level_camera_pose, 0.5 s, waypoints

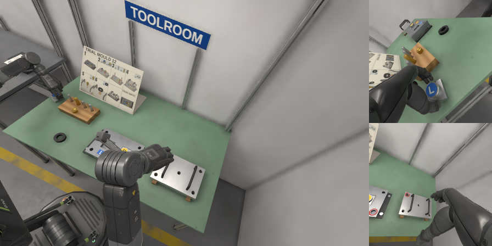R -11 548 211, 0 100 0, 68 0 74, 96, tips 15 -12 123, 21 106 124, 4 106 125, -13 107 122, -28 104 102. L -664 891 755, 0 100 0, -83 0 55, 56, tips 15 -11 125, 24 -82 126, 6 -81 125, -10 -40 66, -21 -39 60. Base. Camera 927, 15 80 58, 98 -19 0
R497637303500600500568500574096t500500500i500500500m500500500r500500500l500500500 L334723439500600500417500555056t500500500i500500500m500500500r500500500l500500500 B500500500

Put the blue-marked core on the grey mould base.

L334723439500600500417500555040t500493500i500510500m500510500r500500499l501500500
